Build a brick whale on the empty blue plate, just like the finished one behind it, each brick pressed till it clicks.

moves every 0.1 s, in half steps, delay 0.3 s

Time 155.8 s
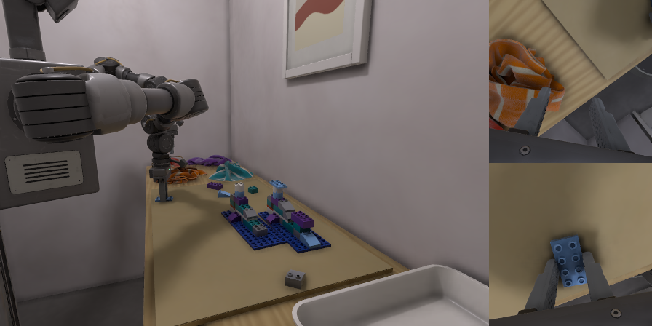C512 R420591491500600500511500401031e457498449 L410556544500600500444500417050e352465547

R514462493
R539446477500506500500e538446476
R565442462500512500500e559434461
R585446450500528500500e577446447
R591454446500544500500e578454441
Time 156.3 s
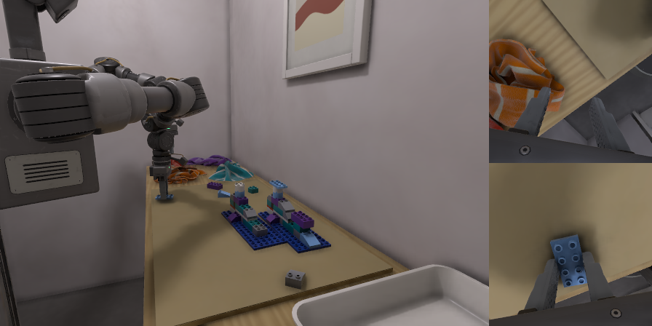C512 R421587491500600500511500401031e458496448 L410556544500600500444500417050e352465547

R593458447498556499500e574454435
R593460447497562501500e571460432
R593462447497562501500e563460429
R595460446500564500500e559458424
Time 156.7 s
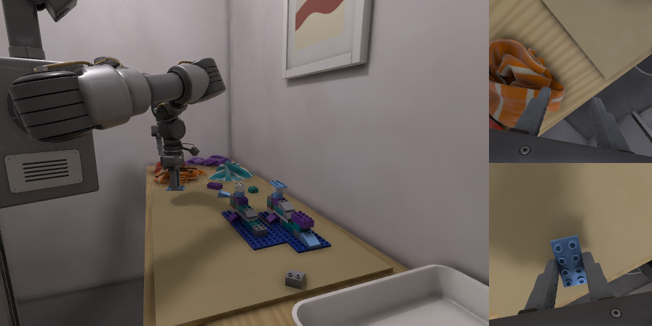C512 R437577482500600501493501400031e473485438 L410556543500600500444500417050e352465547

R593460447500562500500e555466423
R591462446500562500500e550474423
R590462448498562499500e542468424
R593462447498560499500e533462425
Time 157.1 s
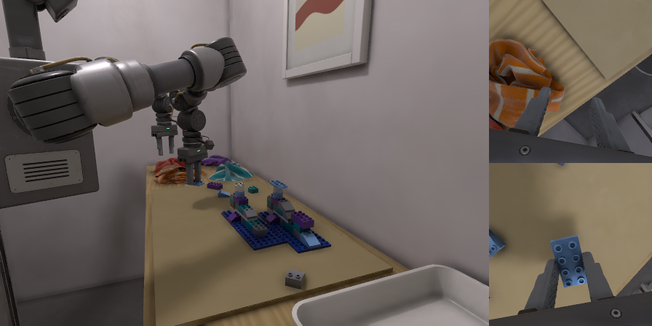C512 R456568472500600500450500413031e486476423 L410556544500600500444500417050e352465547

R595464448500550500500e529466423
R590472448500538500500
R582490451500524500500
R568510461500512500500
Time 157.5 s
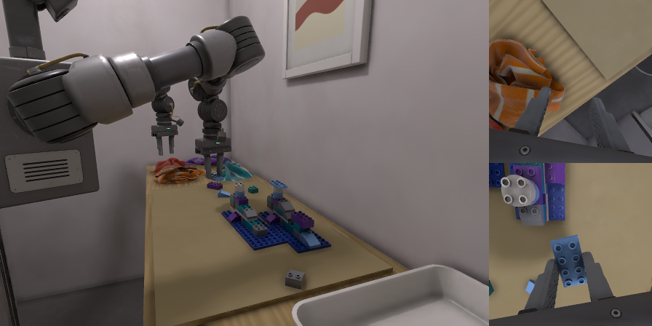C512 R476560461500600500418500443031e496469407 L410556544500600500444500417050e352465547

R542526476
R516528492
R502518501
R499508502
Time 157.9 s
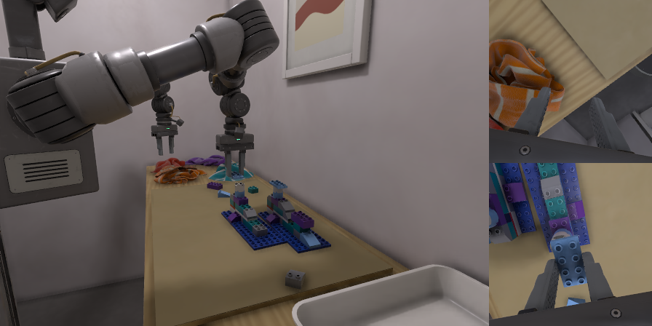C512 R492558451499600500408499460031e502468394 L410555543500600500444500417050e352465547

hold
hold
hold
hold
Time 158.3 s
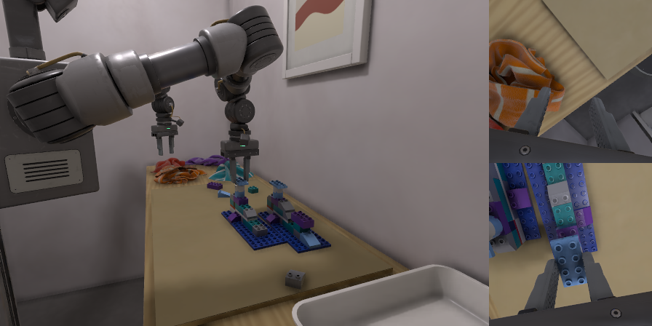C512 R495562451500600500408500460031e503471393 L410556544500600500444500417050e352465547

R498500499
R498502499
R498504499
R498504499
R499504497
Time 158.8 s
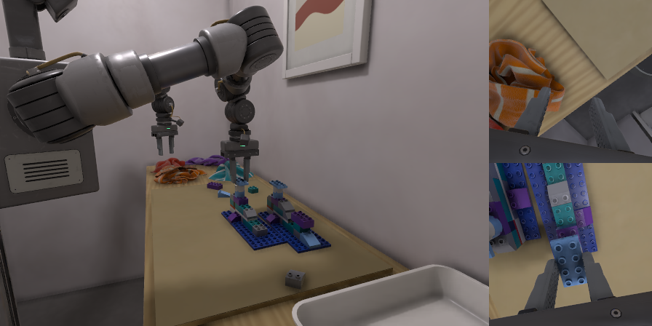C512 R495562450500600500408500460031e503471393 L410556544500600500444500417050e352465547

R499512497
R500522500
R500522500498498499500
hold
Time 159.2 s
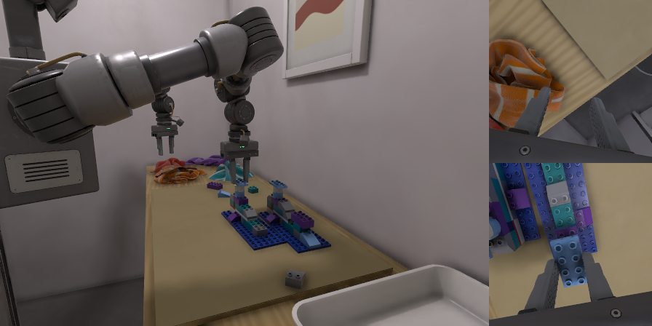C512 R494563450500600500408500460031e504471393 L410556544500600500444500417050e352465547

hold
R500510500
R500502500
R500500500
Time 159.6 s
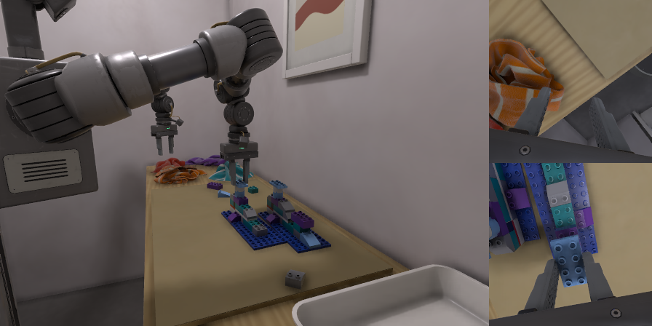C512 R494564450500600500408500460031e504472394 L410555543500600500444500417050e352465547

R500500500500500500519
hold
hold
hold
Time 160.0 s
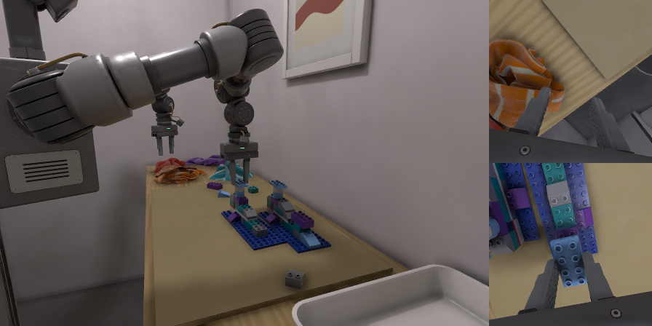C512 R494564450500600500408500460031e503472394 L410556544500600500444500417050e352465547

hold
hold
hold
hold
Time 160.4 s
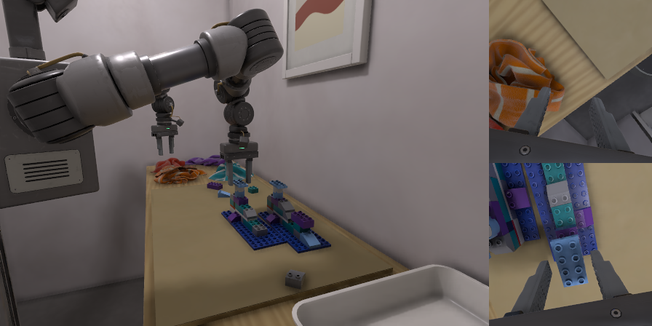C512 R494564451500600500408500460050e504472394 L410556544500600500444500417050e352465547

R499480502
R496462511
R485464542500494500500
R474480574499484502500e463486569
R471502594499460502500e453496589
R471518598500438500500e449506594
